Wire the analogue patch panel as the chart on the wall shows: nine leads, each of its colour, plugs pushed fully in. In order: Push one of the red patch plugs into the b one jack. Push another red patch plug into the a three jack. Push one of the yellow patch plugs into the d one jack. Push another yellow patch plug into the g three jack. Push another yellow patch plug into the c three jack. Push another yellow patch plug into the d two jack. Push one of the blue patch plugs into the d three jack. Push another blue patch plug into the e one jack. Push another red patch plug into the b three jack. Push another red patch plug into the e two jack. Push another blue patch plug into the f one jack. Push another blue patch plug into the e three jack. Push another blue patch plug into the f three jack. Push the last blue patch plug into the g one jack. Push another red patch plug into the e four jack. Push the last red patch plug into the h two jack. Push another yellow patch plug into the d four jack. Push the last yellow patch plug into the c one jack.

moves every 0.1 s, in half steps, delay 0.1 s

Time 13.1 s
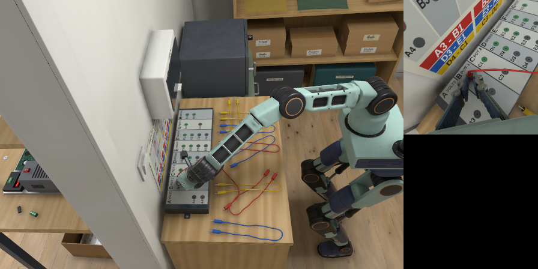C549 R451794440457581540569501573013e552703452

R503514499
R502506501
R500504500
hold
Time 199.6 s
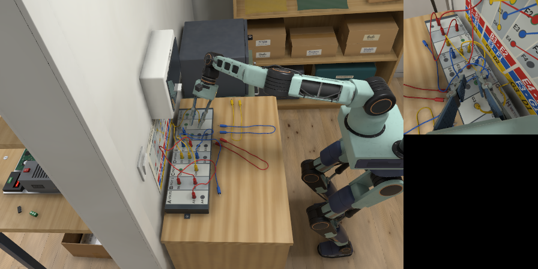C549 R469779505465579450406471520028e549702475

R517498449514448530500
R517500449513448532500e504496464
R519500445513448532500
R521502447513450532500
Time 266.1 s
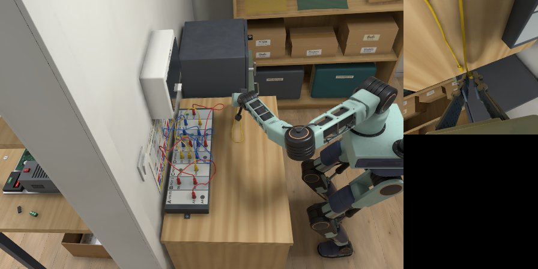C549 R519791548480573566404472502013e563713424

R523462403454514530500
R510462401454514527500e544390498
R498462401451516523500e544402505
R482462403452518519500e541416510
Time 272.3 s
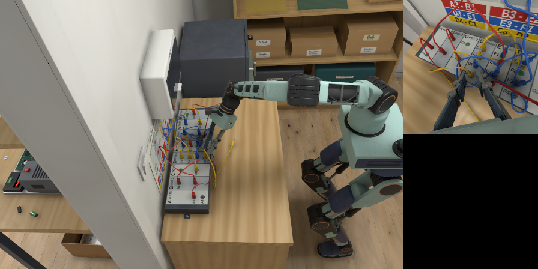C549 R483782481454584471441496581028e563683442

R536458521539492487500e543480445
R533496519553488482500e538514424
R530518517560484477500e530544414
R530522520560484474500e524562415
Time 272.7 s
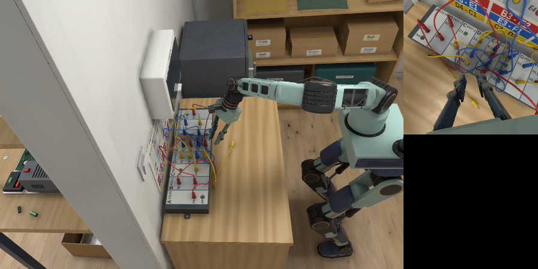C549 R491781485468595501432476569028e571684428

R532524521559484472500
R532526521556486470500
R530528520555486467500
R531526518553486463500
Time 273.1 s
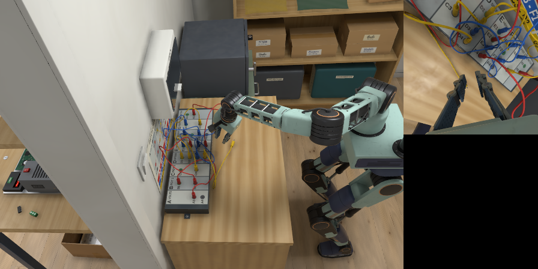C549 R497785489486593533420470552028e575701413

R530528517550486461500
R528528519549488458500
R524526518545490457500
R522524514540492457500
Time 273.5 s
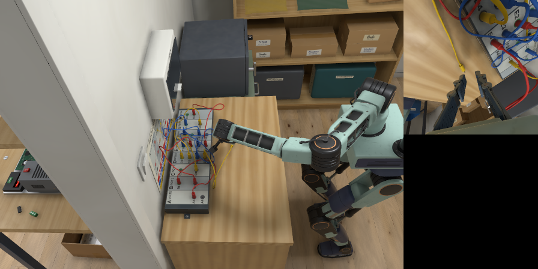C549 R503791493511574567407484534028e575723409

R517526511534494463500
R510530507527496470500
R505532503516498479500
R502534501508500488500
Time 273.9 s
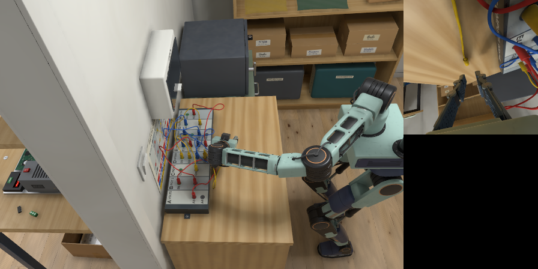C549 R505796494522558578405497530028e572738413

R502522501
hold
hold
hold
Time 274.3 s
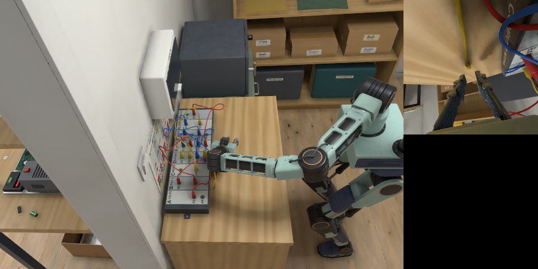C549 R505799494523557579405498530028e571740414

R499514502500506500500
R499528502500512500500
R499530502
R499522502500504500500
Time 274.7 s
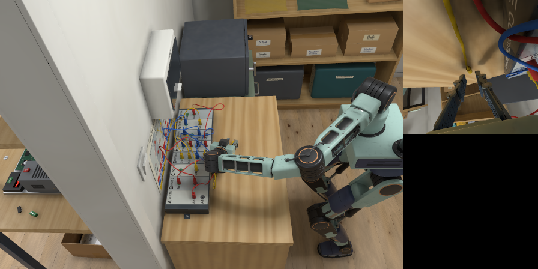C549 R505804494528557577406498535028e568743418

R500514500
R500510500
hold
R500500500
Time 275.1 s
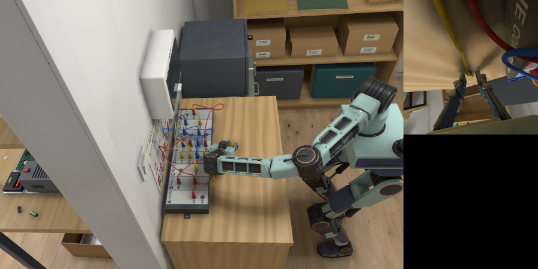C549 R505806494528557577407498535028e568744419

R500500500500500500472
hold
hold
hold
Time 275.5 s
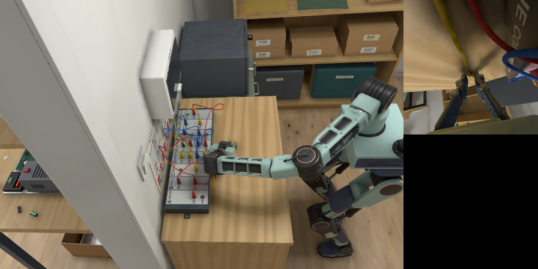C549 R505806494528557577407498535013e568744419

hold
hold
hold
hold
R500476500
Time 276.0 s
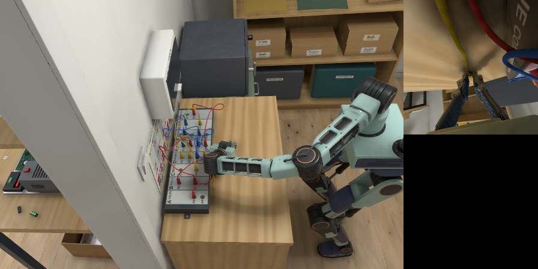C549 R505806494528557577407498535013e568744419

R497452498497500505500
R485442490489502524500
R474446481483506541500
R460448469475510548500
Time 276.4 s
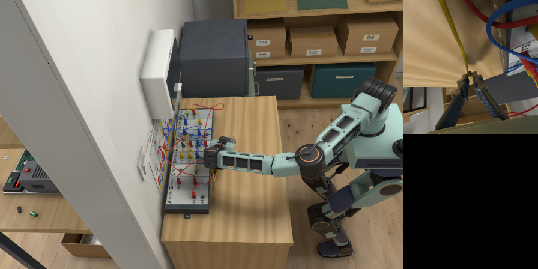C549 R503796493522564574408489537013e571734413

R450450463471512552500
R445452459469514551500
R441450455467516550500
R437448454464518548500
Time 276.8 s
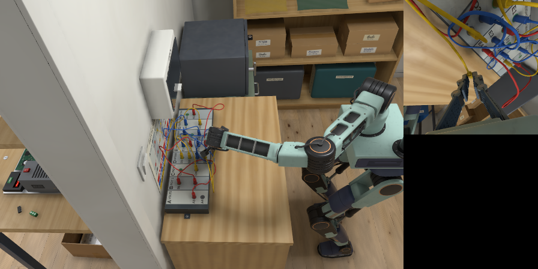C549 R492786485500583556421465551013e573718411

R437448454460518546500
R436448456458518542500
R437448454456518538500
R437450454454520537500
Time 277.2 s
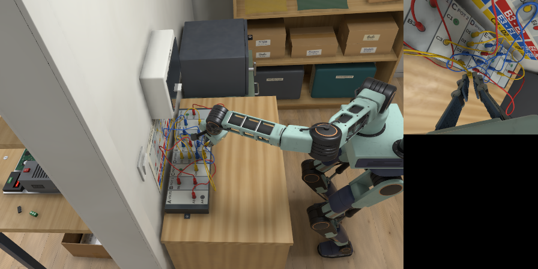C549 R477773474474592528445462574013e573703414

R439452455451520535500
R444456458451518530500
R448458463452516526500
R456468469454514523500
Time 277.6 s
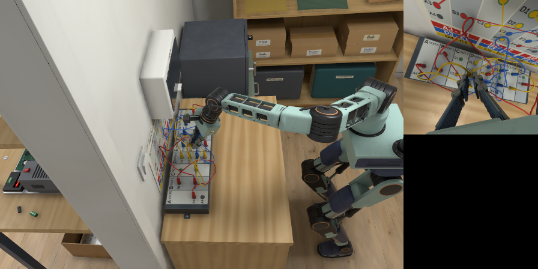C549 R465764466457590504463478590013e572691421

R466480475462512518500
R479498484473508511500
R489510491482504505500
R493510496491502503500
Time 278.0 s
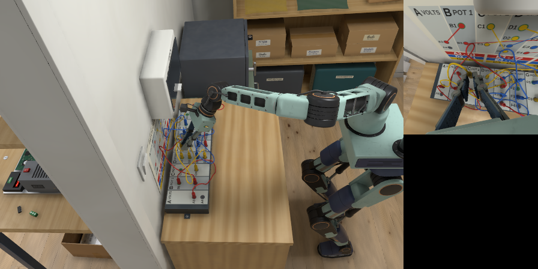C549 R459762461446583486472498596013e571687426

hold
hold
R502500501
hold
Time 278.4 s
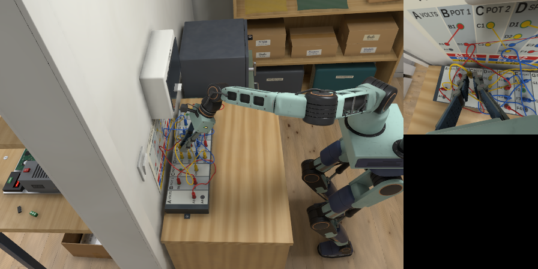C549 R459762461445582485472499596013e570687427

hold
R497504498498502499500
R495512497497504498500
R497528498e493518496
R498542499e493524493
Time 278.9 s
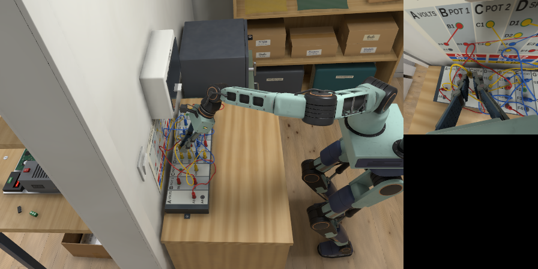C549 R458764461446583485474501597013e569689427

R498552499499500502500
R497556501
R489558502
R480558501
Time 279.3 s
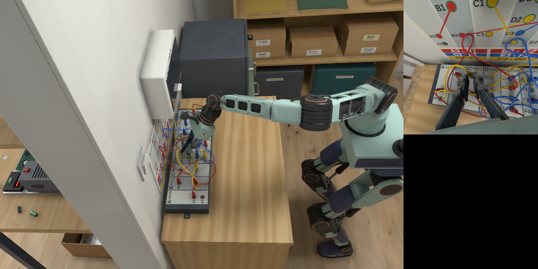C549 R457777461445582484474501597013e566694427

R478558500
R486552500e483538503
R493538500
R497524501
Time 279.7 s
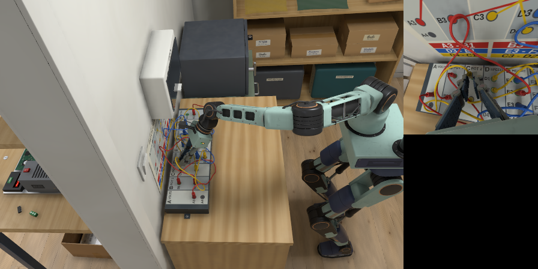C549 R453788461446582484474501597013e563702428

R500508500
hold
hold
hold
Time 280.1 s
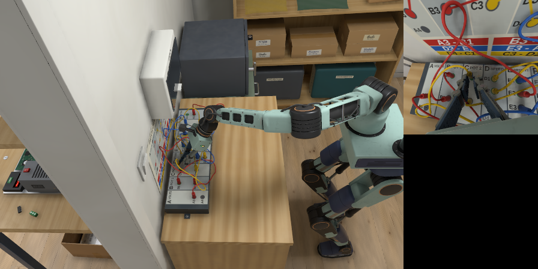C549 R453789461445582484474501597013e562702428

R500502500
R500504500502500501500
R500508500
R500510500
R500512500
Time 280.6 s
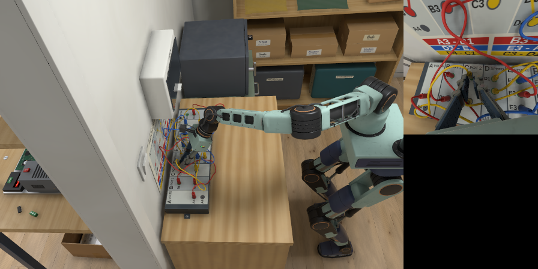C549 R453790461445582485474500597013e562703428

R500514500
R502520501
R502528501
R503528502
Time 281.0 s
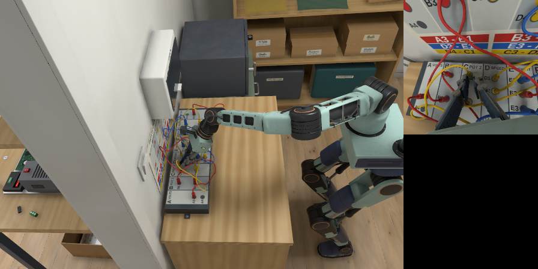C549 R453792461444582485474500597013e562704428

R504530501501500496500
R504530501
hold
R502512501
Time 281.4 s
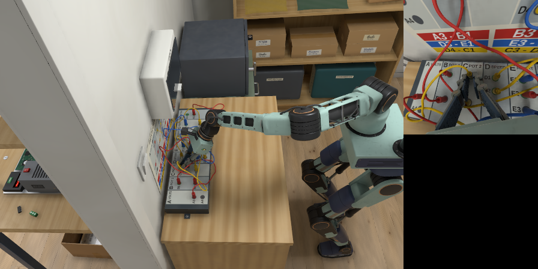C549 R453794461444581484474501597013e562705428

R500504500
hold
R500502500
hold
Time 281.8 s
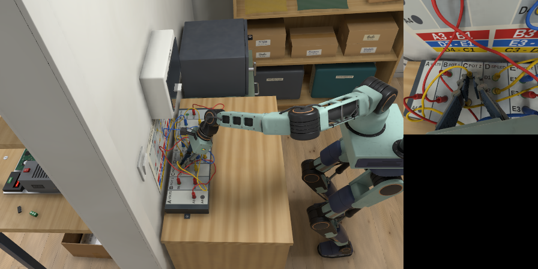C549 R453794461445582485474501597013e562704429

R500504500500500500500
hold
hold
R500502500501500498515
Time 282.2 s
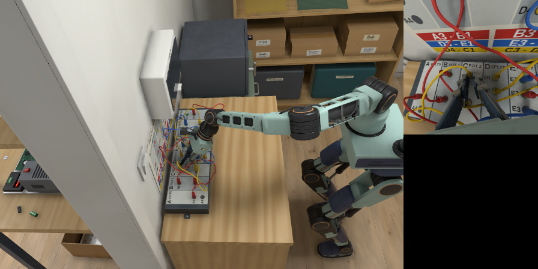C549 R453794461445582485474501597013e562704429

hold
R500502500
hold
R502496501
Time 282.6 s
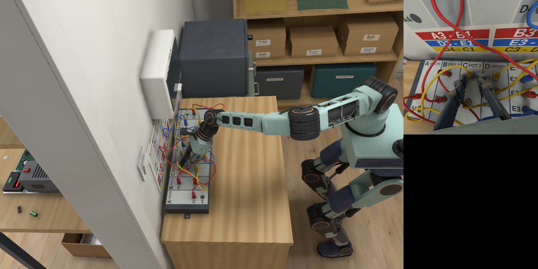C549 R453794461445582485474500597028e562705429

R508478503e506490494
R517454506e517472489
R526428508e524452489
R532410509e530440491
